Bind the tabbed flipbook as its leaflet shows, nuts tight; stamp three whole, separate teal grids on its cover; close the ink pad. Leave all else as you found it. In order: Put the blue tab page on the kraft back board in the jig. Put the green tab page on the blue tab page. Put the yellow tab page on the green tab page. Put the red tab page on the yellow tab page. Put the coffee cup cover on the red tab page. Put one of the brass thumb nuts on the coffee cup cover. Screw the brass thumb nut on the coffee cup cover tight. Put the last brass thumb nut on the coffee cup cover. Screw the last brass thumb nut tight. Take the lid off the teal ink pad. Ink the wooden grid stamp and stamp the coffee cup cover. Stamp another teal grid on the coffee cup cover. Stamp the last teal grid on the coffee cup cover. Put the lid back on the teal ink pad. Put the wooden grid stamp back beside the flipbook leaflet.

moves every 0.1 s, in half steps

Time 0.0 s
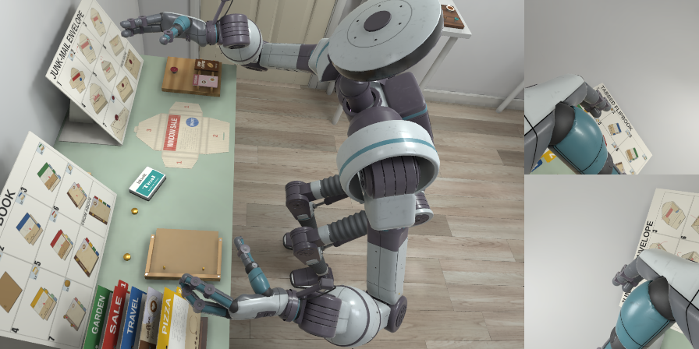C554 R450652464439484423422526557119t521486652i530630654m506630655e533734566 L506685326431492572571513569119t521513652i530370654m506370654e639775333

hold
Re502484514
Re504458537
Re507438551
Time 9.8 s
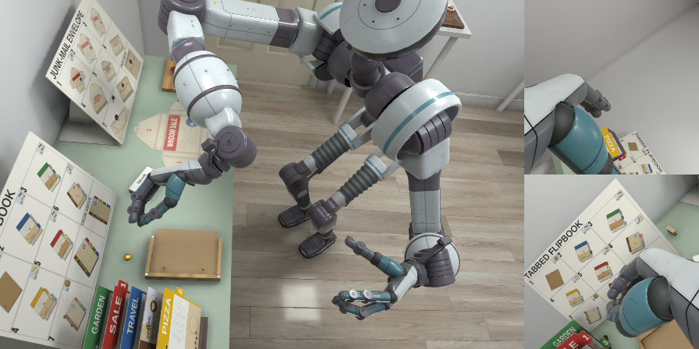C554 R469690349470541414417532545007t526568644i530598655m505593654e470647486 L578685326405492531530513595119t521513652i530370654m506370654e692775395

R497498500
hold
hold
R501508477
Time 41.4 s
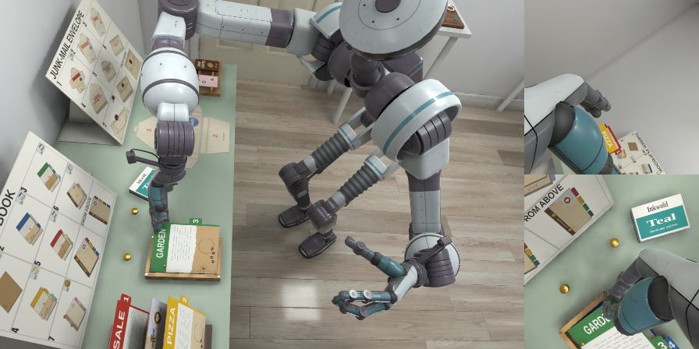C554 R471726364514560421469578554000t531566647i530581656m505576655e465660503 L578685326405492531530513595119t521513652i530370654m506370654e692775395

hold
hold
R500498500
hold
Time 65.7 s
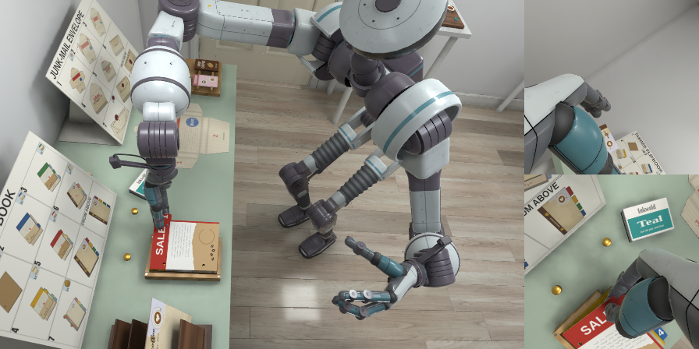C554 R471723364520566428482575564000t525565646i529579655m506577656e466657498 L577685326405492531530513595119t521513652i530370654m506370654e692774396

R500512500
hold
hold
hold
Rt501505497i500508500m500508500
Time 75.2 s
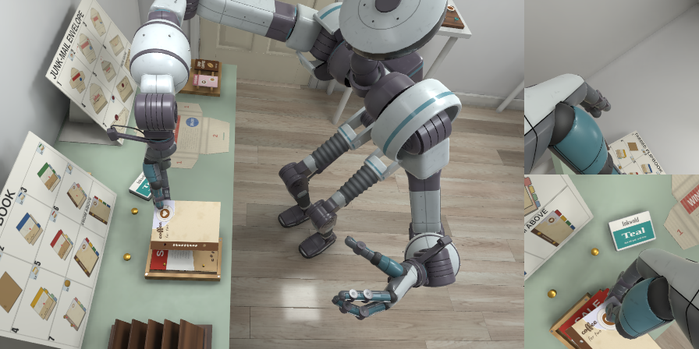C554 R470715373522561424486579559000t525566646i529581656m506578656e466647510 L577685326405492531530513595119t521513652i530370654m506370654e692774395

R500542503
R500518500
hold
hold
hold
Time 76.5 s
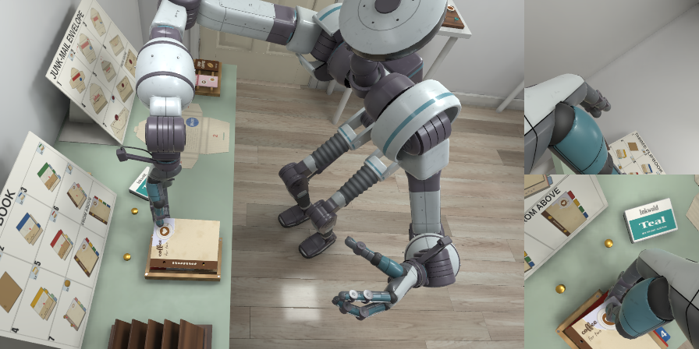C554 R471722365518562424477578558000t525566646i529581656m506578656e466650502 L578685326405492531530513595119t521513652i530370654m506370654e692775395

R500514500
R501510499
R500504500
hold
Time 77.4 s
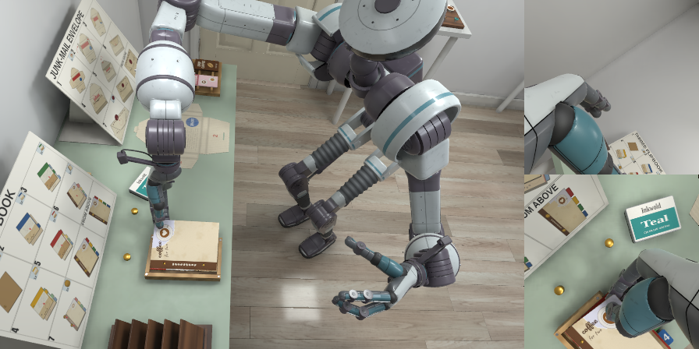C554 R471724365518562424477578558000t525567646i529589656m506584655e466651502 L578685326405492531530513595119t521513652i530370654m506370654e692775395

Rt499501501i499511500m501507499
Rt500500499i500509501m500508501
Rt500499500i501505501m499504502
Ri501500500m499501501
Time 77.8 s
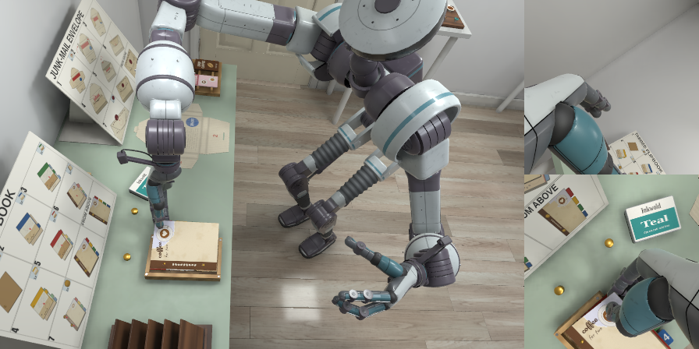C554 R471724365518562424477578558008t525567646i529599657m506592656e466651502 L578685326405492531530513595119t521513652i530370654m506370654e692775395

hold
Rm500499500
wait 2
R501500507
R499500517
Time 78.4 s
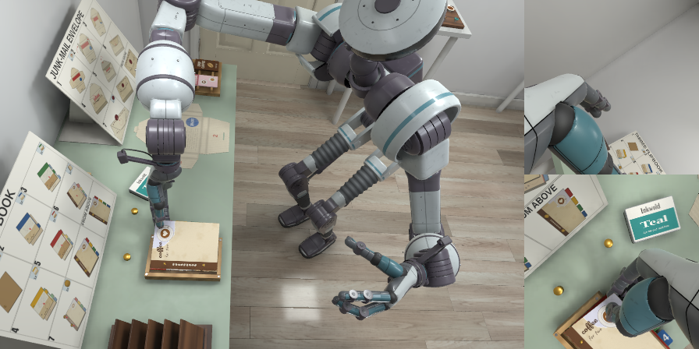C554 R471725366518562424477578558007t525566646i529597657m506591656e466651502 L578685326405492531530513595119t521513652i530370654m506370654e692775395

R498500530e499490528
R495500538
R496496542
R497494544
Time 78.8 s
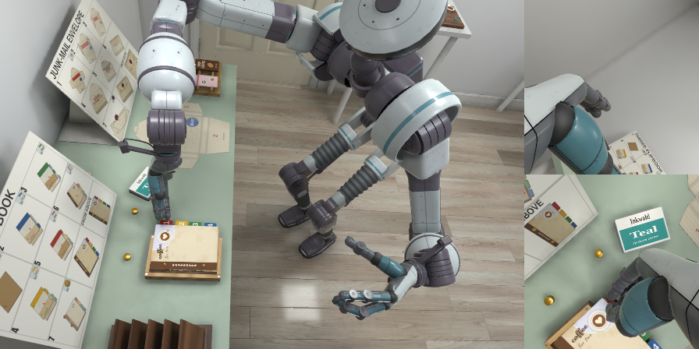C554 R470724374517562424477578558007t525566646i529597657m506591656e466650509 L578685326405492531530513595119t521513652i530370654m506370654e692775395

R496470537i500502499m500500499
R498450530i500503499m500501499
R499444520m500501499
R500458511500498500500i500502499m500501499
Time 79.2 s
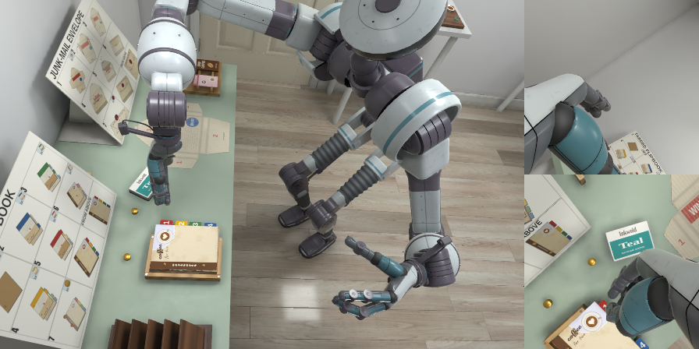C554 R470715379517562424477578558009t525566646i529600656m506591655e466647516 L578685326405492531530513595119t521513652i530370654m506370654e692775395

R500478506
R499492501
hold
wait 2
Rt500498501i500502500m500499500
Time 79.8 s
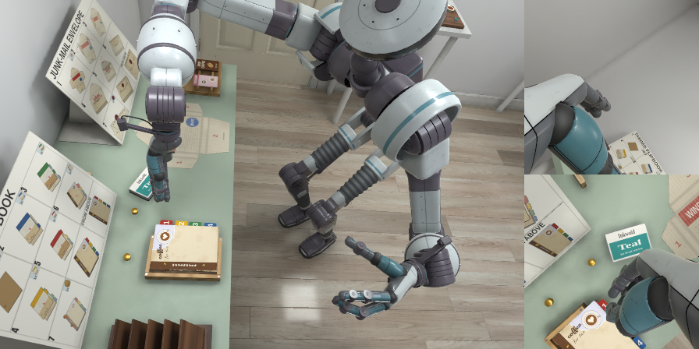C554 R469713380518562424476578558009t525566646i529601655m506591655e467646517 L578685326405492531530513595119t521513652i530370654m506370654e692775395

Rt498482507i498509501m500490496
Rt497458511i495519501m501473475
Rt498443508i494520499m502466452
Rt499444500i495517496m502477447
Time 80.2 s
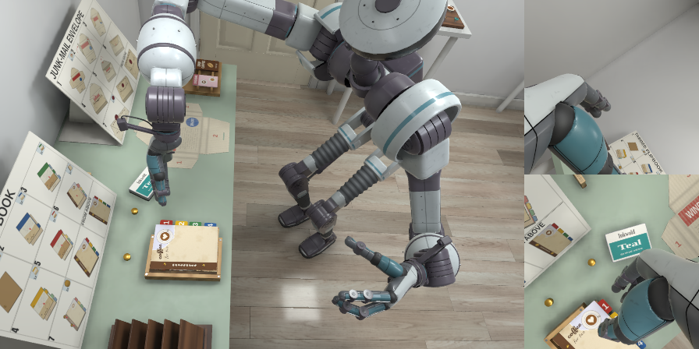C554 R469713379518562424476578558043t522528657i525619656m507563627e467646517 L578685326405492531530513595119t521513652i530370654m506370654e692775395

Rt499458495i497510497m501491467
hold
Rm500500496
hold
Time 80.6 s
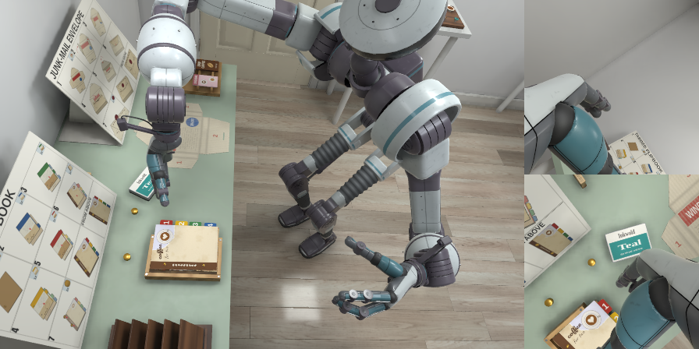C554 R469713379518562424476578558085t522487652i522630653m508554594e467646517 L578685326405492531530513595119t521513652i530370654m506370654e692775395

R499502499500496503500t500507501i500497501
R495504494501490507500t500511502i500494502
R489506488502478511500t500513501i500491502e500496486
R484510482505466517500t500511500i500489501e501496477
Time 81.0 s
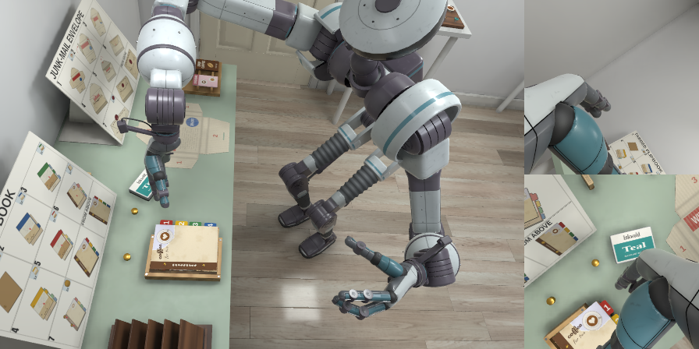C554 R469714378521563426469576556072t522497654i522623655m508555593e467646515 L578685326405492531530513595119t521513652i530370654m506370654e692775395

R479512478505456523500t500510500i500489500e501496475
R477516475505450526500t499510500i499490500
R477512472503448527500t500509499i499491500
R477514472506450527500t501510493i500490496
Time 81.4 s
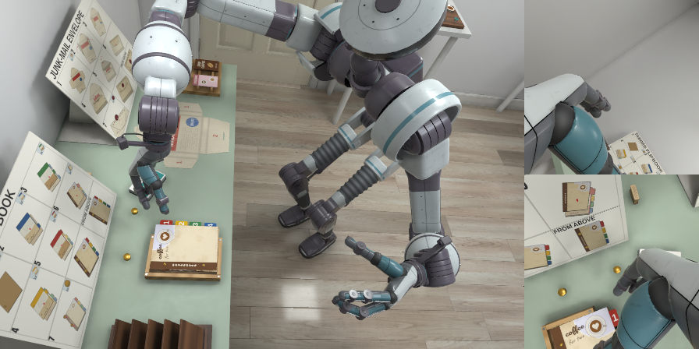C554 R465717374533570437440567543052t521510653i521609655m508555593e467646510 L578685326405492531530513595119t521513652i530370654m506370654e692775395

R477514472505450528500t502510486i501491493
R480514472505450528500t502510483i502491488e502498473
R478516474503450527500t501506486i502492485e502498476
R481514474505450526500t501507493i502491488
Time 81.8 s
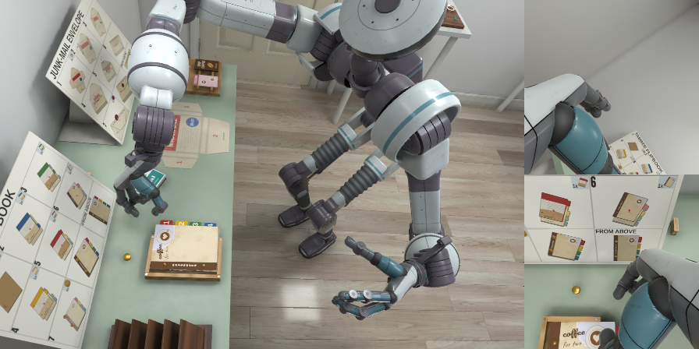C554 R461720369539579453417552519032t524523636i523595642m508555593e467646504 L578685326405492531530513595119t521513652i530370654m506370654e692775395

R480514472505450526500t500507497i502491493
R481514471503450527500t500507499i501491498
R481516471503450527500t500507500i501495500
R481516474505450528500t500502501i500499500
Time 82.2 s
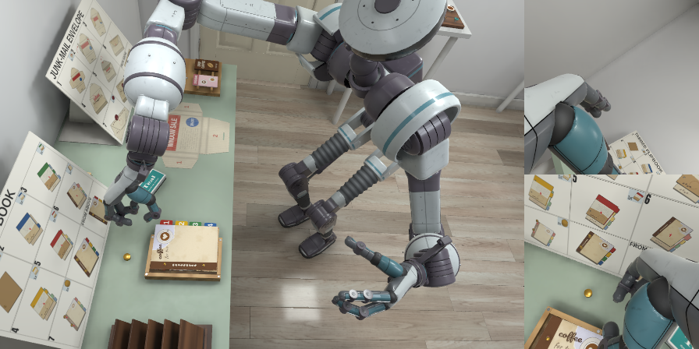C554 R457723364537588470407535489018t524531633i525585635m508555593e467648499 L577685326405492531530513595119t521513652i530370654m506370654e692775395

R481514474505448528500t501499499i501495498m500500499
R484514474503448527500t500497500i500498500m501500500e502506479
R484514474503450527500t500501500m500500501e502506479
R484516474503450527500t500501500i500499500m500500501e502506476
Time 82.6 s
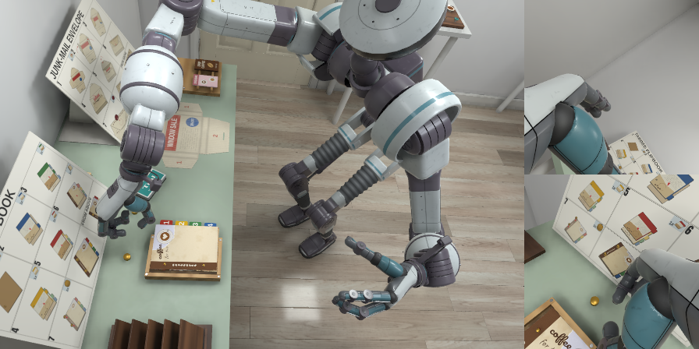C554 R453726360528595486412519456018t524531633i526582635m509555592e468649494 L578685326405492531530513595119t521513652i530370654m506370654e692775395

R484518474505450526500t500508498i501493498m500500497e502510476
R484516474505448526500t500502500i500500501m501500500
R484514474503450527500t500503500i500499500m500499500
R485516475502450526500t500499501i500504501m500500502
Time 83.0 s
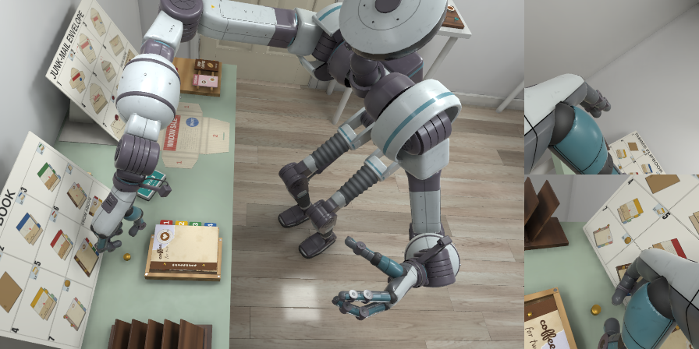C554 R449730355513599497431506428012t524535633i526580635m509554592e468652489 L578685326405492531530513595119t521513652i530370654m506370654e692775395

R488518478504456521500i500502500
R489524485502466517500
R493526490502478511500
R496522496500490506500
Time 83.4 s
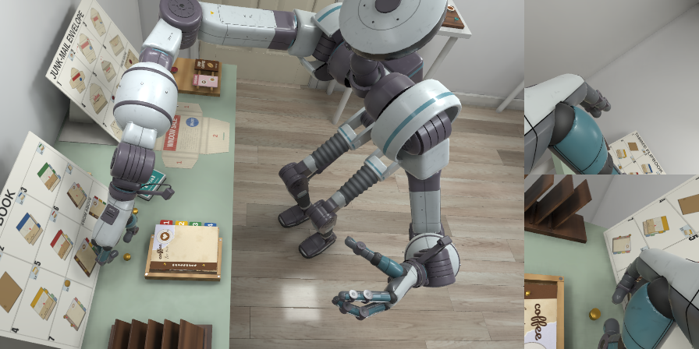C554 R446734351500600501451501413013t524535633i526582635m509554593e468655487 L577685326405492531530513595119t521513652i530370654m506370654e692775395

R499512499
hold
hold
R500502500
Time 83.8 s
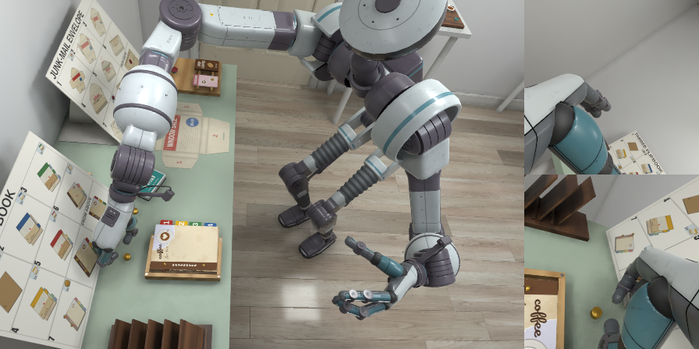C554 R446736351500600500452500412013t524535633i526582635m509554593e468656487 L578685326405492531530513595119t521513652i530370654m506370654e692775395

R504504499
R507506496
R509508495
R507508493
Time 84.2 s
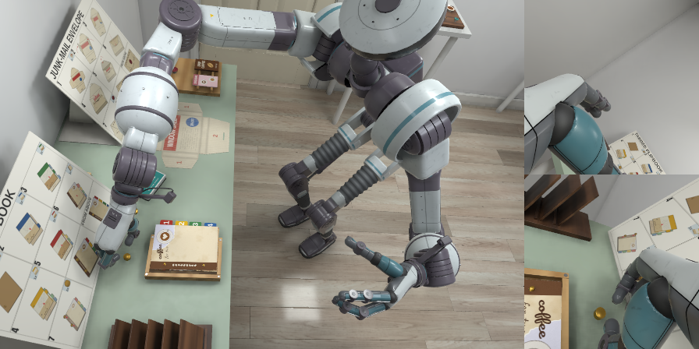C554 R447737351500600500452500412013t524535633i526582635m509554593e468657486 L578685326405492531530513595119t521513652i530370654m506370654e692775395

R506508495
R506506495
R507508496
R509508495
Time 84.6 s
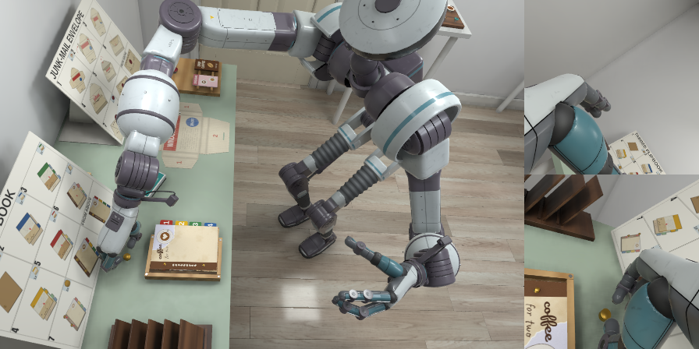C554 R449739349500600500452500412013t524535633i526582635m509554593e468657485 L578685326405492531530513595119t521513652i530370654m506370654e692775395

R507508496
R504508496
R501510499e501498499
R500510500
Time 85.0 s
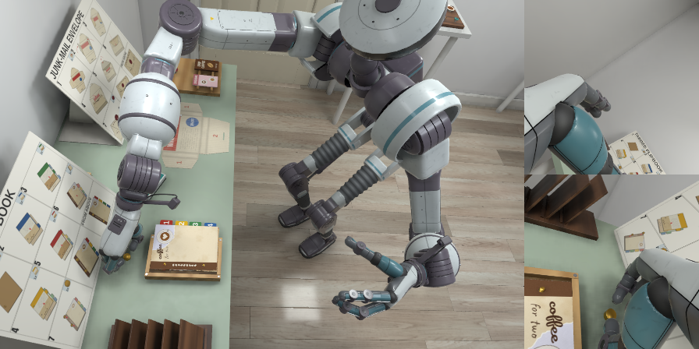C554 R449741349500600500452500412013t524535633i526582635m509554593e469658484 L578685326405492531530513595119t521513652i530370654m506370654e692775395

R499510501
R500510500
R500510500
R500506500
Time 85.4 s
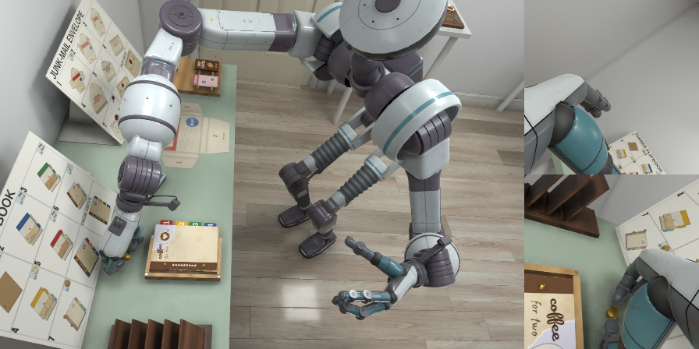C554 R449743349500600500452500412013t524535633i526582635m509554593e469659484 L578685326405492531530513595119t521513652i530370654m506370654e692775395

R500506500
R500506500
R500508500
R500508500
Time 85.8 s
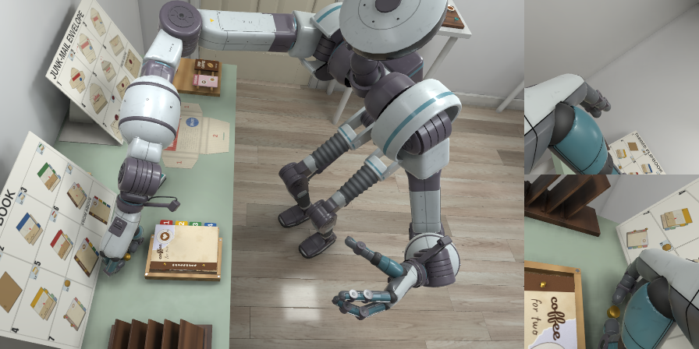C554 R449743349500600500452500412013t524535633i526582635m509554593e469659484 L578685326405492531530513595119t521513652i530370654m506370654e692775395

R500508500
R500500500
Ri499501501
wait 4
Rt500503500i500497500
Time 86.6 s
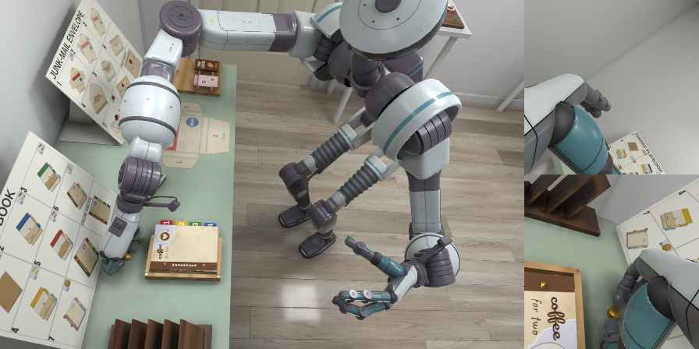C554 R449743349500600500452500412014t524534633i526582635m509554593e469659484 L578685326405492531530513595119t521513652i530370654m506370654e692775395

Rt500505500i501495500
hold
Ri501495500
Ri500496501
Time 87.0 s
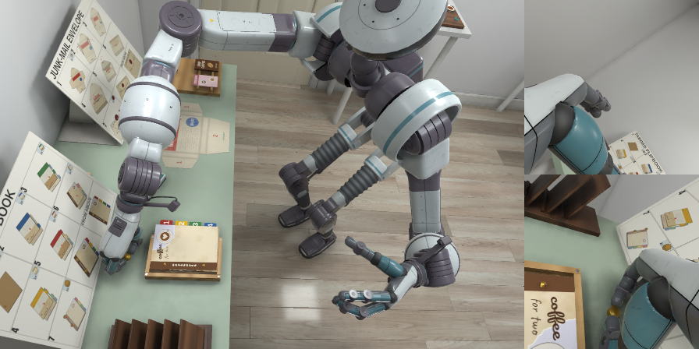C554 R449743349500600500452500412006t524539633i527576635m509554593e469659484 L578685326405492531530513595119t521513652i530370654m506370654e692775395

Rt500501500i500496501
Rt500498500i499500500
Rt500501499i500499499m500500498
Rt500502498i500498498m500499496
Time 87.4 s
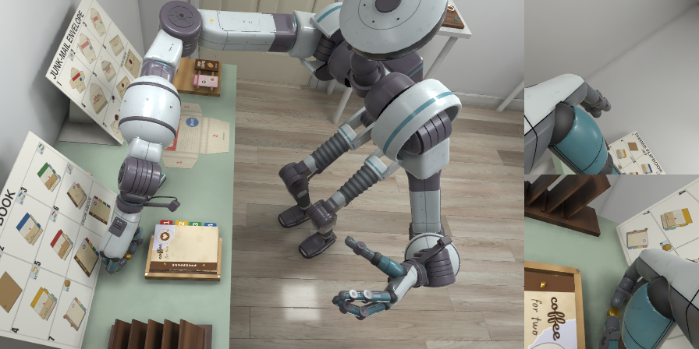C554 R449743349500600500452500412006t524539633i527575635m509555592e469659483 L578685326405492531530513595119t521513652i530370654m506370654e692775395

R500502500t500504499i500496499
R500502500m500500496
R500502500t500502500i500498500m500500496
R500504500m500500496
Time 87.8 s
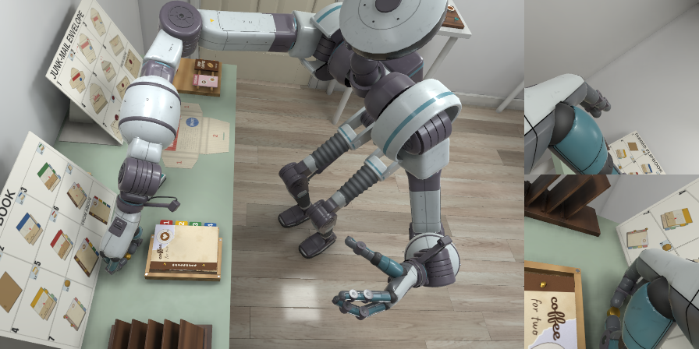C554 R449744349500600500452500412004t524539633i527574635m509554586e469659483 L578685326405492531530513595119t521513652i530370654m506370654e692775395

Rm500501497
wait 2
R500504500500498500500
Rt501504499i501497499m500500499
Rm500500498
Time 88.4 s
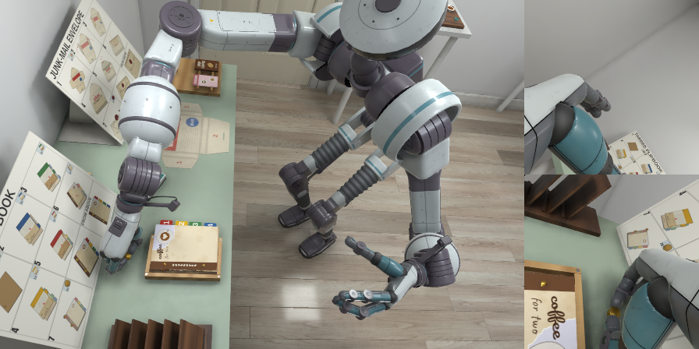C554 R449744349500600500453500412005t524539633i527573635m509555584e469660484 L578685326405492531530513595119t521513652i530370654m506370654e692775395

hold
Ri500497499m500500498
R500500500
hold
